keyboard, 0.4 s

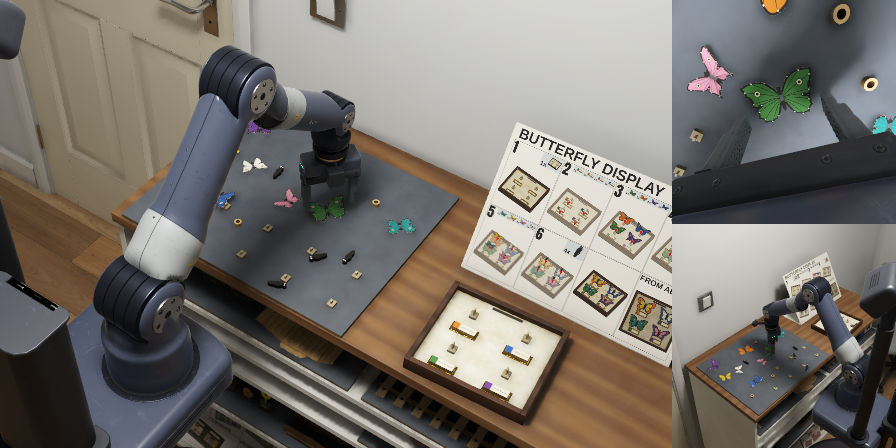R 29 1396 1407, 0 100 0, 95 0 30, 81. Base. Camera 1443, 2 72 69, 100 -3 0

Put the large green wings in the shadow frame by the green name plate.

> d1 f2 s2
